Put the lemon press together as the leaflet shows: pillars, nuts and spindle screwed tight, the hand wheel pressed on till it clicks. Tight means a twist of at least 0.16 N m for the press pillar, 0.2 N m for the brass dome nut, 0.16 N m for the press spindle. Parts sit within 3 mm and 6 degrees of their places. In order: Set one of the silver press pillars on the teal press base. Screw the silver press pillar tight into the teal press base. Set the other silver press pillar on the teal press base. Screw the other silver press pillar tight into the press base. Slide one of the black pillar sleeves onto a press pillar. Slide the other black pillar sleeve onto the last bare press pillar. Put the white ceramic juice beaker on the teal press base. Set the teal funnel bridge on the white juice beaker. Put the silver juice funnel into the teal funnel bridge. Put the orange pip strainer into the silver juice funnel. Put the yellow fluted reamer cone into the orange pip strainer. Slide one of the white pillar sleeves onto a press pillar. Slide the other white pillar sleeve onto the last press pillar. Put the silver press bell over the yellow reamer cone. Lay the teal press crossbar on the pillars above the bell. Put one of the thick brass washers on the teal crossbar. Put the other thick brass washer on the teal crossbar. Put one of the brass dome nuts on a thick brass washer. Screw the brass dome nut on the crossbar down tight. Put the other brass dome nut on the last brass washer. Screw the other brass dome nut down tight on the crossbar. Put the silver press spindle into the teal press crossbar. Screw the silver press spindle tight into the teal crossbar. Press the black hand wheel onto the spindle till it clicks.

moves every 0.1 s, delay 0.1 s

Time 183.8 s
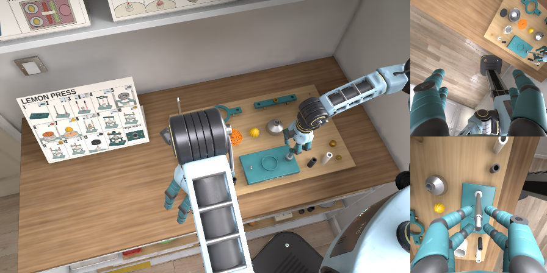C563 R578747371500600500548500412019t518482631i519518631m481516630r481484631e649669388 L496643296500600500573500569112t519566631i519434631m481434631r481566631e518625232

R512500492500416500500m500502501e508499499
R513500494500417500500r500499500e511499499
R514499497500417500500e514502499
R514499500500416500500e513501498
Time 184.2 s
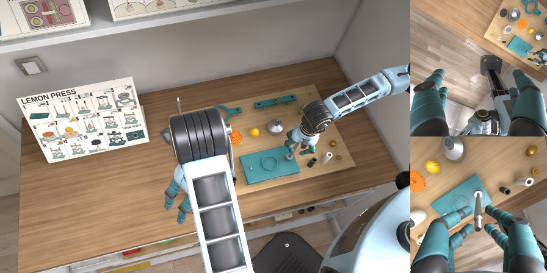C563 R582747369500600500598500482020t518482631i519519631m481518631r481482631e652669388 L496643296500600500573500569112t519566631i519434631m481434631r481566631e518625232

R514499503500416500500e515502498
R512500506500416500500e514501498
R511500508500416500500e513503498
R509500510500416500500e510501498
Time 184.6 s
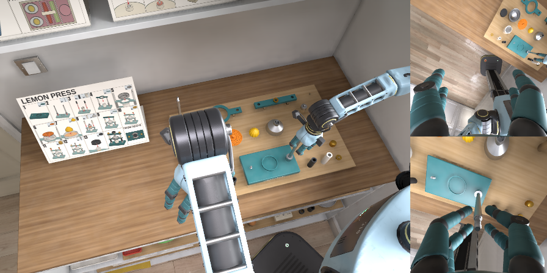C563 R586747370500600500576500565021t518482631i519519631m481518631r481482631e657670387 L496643296500600500573500569112t519566631i519434631m481434631r481566631e518624232

R506500511500416500500e506501498
R503499512500416500500e504500499
R500499512500416500500
R497499512500416500500t500505500i500495500m500495500r500504500
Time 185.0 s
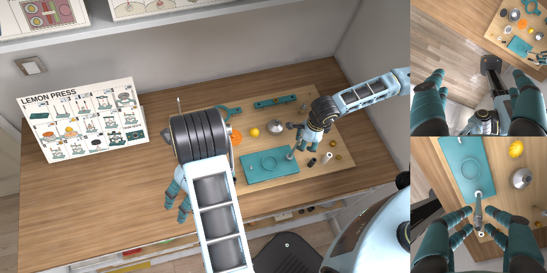C563 R587747374500600500496500600021t518482631i519519631m481518631r481482631e660670387 L496643296500600500573500569112t519566631i519434631m481434631r481566631e518625233

R495500511500416500500
R493499509501420500500t500505500i500495500m500495500e492499502
R494499506501441500500t500504500i500495500m500496500r500504500e491496501
R496499502501465500500t500503499i500495498m500495498r500504499e493497501
